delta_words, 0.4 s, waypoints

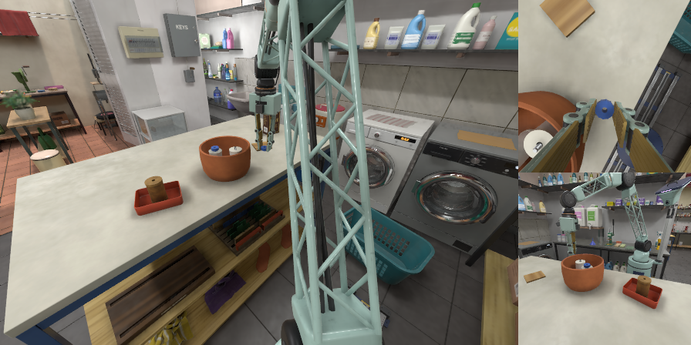R 27 400 883, 0 100 1, 88 0 -47, 34. Camera 527, 0 53 85, 100 0 0

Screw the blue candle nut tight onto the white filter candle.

R left 50 up 70 near 10 tipnear 1 ccw 17 close 8
